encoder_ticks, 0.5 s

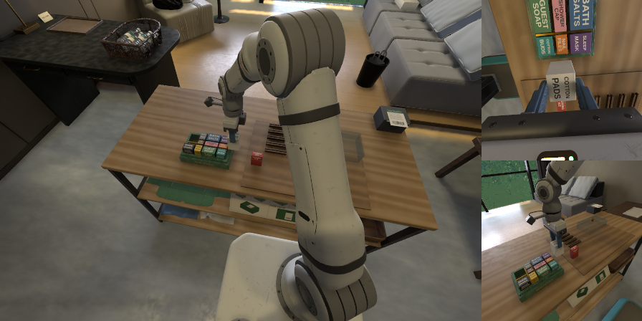R joints -32 36 100 0 45 -57, 527 292 163, 0 -1 -100, 100 -1 0, 41. Torso joints 549. Base. Camera -5 164 770, 56 11 -82, 19 -98 0
1683,2454,3181,2043,2559,1400,41,549,0,0,2048

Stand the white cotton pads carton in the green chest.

1595,2582,2932,2046,2678,1485,39,549,0,0,2048
